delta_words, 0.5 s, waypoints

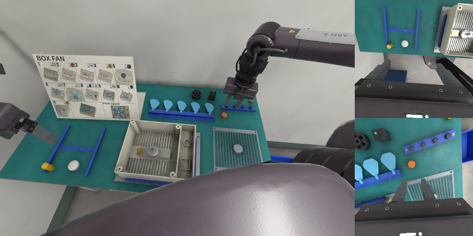R 236 517 398, -1 100 0, 95 1 -30, 34. L -381 352 166, 0 100 1, 99 0 -11, 110. Base. Camera 651, 0 85 53, 100 0 0

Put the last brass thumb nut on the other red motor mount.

R right 64 up 2 away 47 ccw 29 L left 2 down 1 tipaway 0
